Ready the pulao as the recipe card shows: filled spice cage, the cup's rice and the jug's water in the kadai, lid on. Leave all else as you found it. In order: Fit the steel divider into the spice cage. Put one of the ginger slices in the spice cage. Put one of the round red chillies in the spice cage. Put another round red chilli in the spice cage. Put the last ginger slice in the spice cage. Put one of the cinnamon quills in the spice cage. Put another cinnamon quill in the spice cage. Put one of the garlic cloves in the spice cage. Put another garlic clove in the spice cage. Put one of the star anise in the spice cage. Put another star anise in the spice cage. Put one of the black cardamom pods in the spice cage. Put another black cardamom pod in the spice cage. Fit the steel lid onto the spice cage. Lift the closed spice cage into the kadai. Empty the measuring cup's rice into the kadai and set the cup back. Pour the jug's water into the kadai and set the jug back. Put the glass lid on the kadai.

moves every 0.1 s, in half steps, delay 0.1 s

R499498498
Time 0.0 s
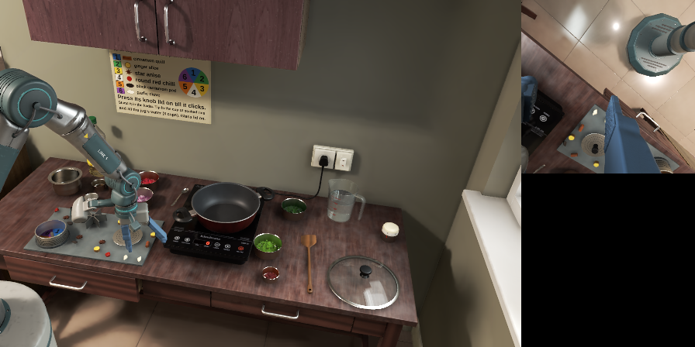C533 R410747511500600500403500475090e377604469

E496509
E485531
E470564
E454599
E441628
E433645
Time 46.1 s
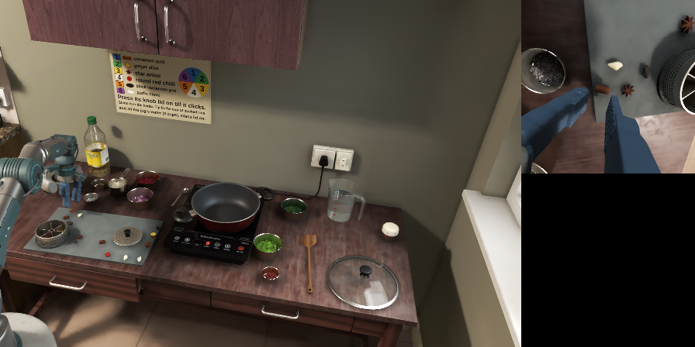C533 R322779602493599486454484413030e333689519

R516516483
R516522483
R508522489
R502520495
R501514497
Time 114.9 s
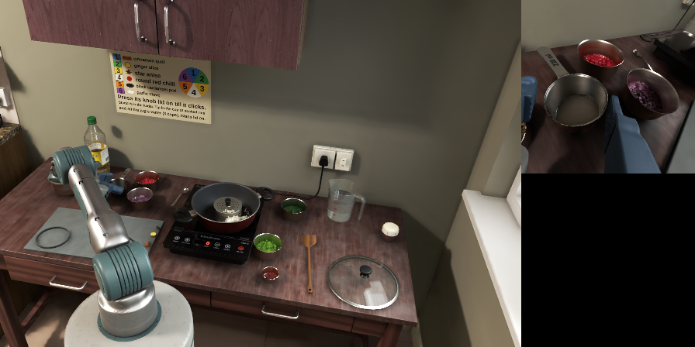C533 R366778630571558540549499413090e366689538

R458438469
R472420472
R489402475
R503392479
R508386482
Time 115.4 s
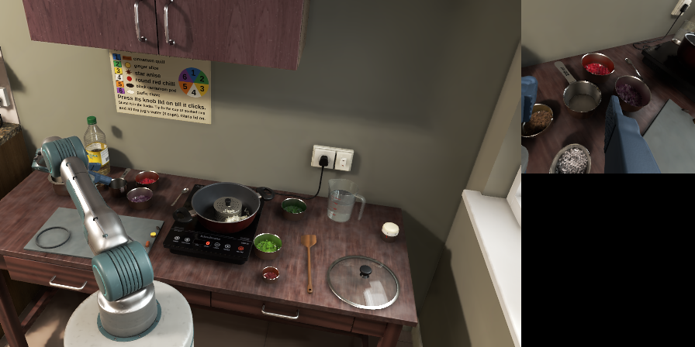C533 R360760624571558540550500413090e364679532

R508386482
R509388480
R508392482
R509412484
R506440490
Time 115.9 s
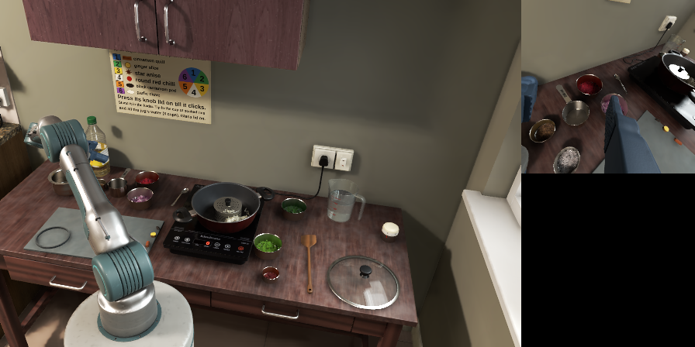C533 R361731619571558540550500413090e370659523

R506470494
hold
R503496499
hold
hold
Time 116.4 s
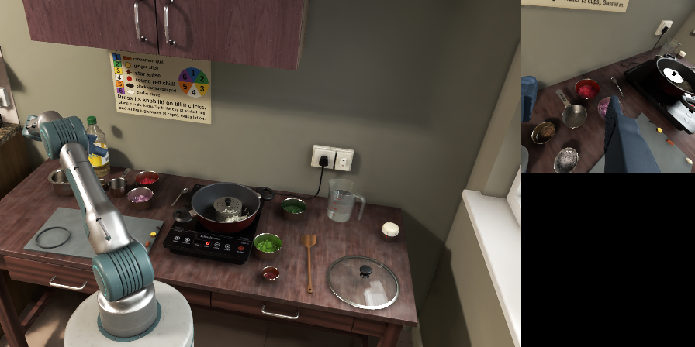C533 R361727619571558540549499413090e371657522

R507498500502502501500
R516498504505504503500
R529502514508508507500
R544504523510510512500
R561508531513514515500
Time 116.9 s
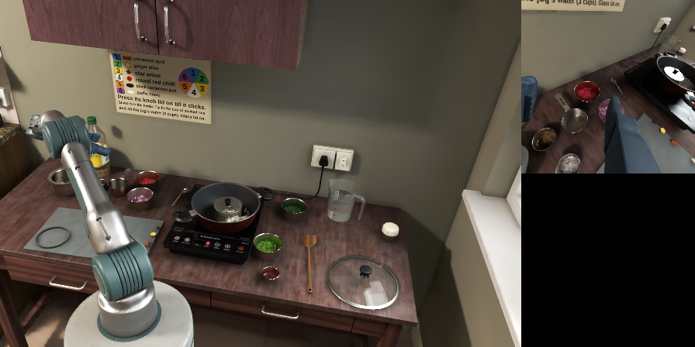C533 R365728621571558539546504411090e372657523

R576508535517518518500
R592510540520524521500
R607512545523528524500
R621514546527530526500
R633514544531534529500
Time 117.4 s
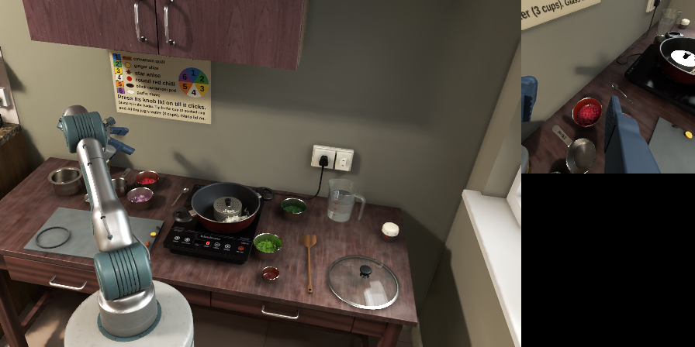C533 R387731631568564536525526407090e383656528

R648512542535538531500
R660512537537542533500
R672512533540546533500
R682510525541548534500
R690508512544552537500
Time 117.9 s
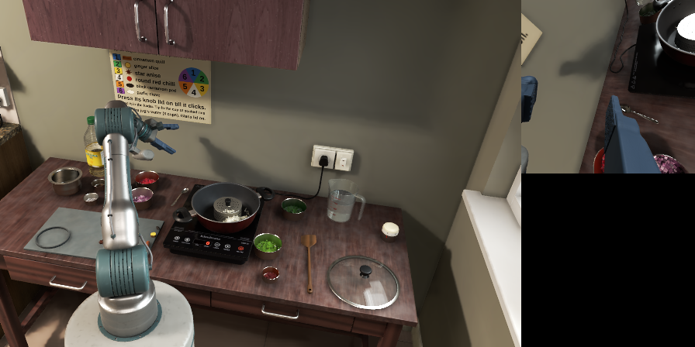C533 R432736642561572533474557422090e408652534

R696504501549554536500
R697506493549554537500
R695508485547552537500
R689510481549548539500
R677512481551542540500
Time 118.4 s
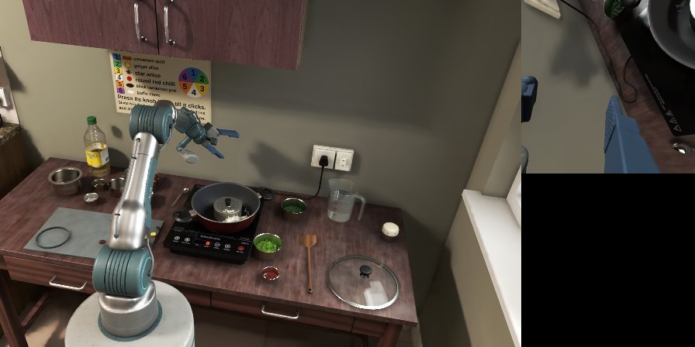C533 R477738642553577536430563468090e429649532

R665512486551534541500
R658504492554528539500
R658492491557522531500
R661478481559522520500
R667466465559524513500
